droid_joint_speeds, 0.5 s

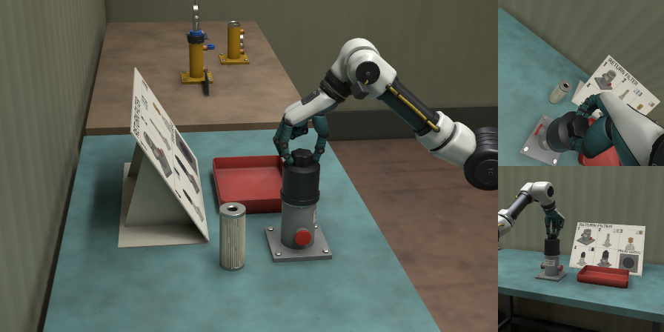R joints 39 14 92 17 -93 -4, 593 -308 211, 0 -1 -100, 99 10 -1, 38, tips 15 19 124, 24 72 125, 6 72 125, -10 42 56, -22 42 51. Torso joints 382. Base. Camera 665 947 783, 2 -90 -43, -100 -4 2

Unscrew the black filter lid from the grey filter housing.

[0.56, 0.15, -0.95, 0.93, -0.46, -1.82, 0.77, 0.001, 0.004, -0.004, 0.000, 0.000, 0.000, 0.000, 0.000, 0.000, 0.001, 0.003, -0.001, 0.000, 0.000, 0.000, 0.000, 0.000, 0.000, 0.000]
